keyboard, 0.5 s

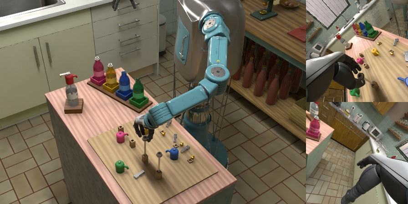R -165 974 2056, 0 100 0, -98 0 -20, 96, tips 15 -12 123, 21 106 124, 4 106 125. L -30 1066 1081, 0 100 0, 67 0 -75, 26, tips 15 -27 125, 24 -67 126, 6 -68 125. Base. Camera 2098, 0 63 77, 100 0 0

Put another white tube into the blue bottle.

L> f2 x26 thumb 0 -6 0 index 0 9 0 middle 0 6 0
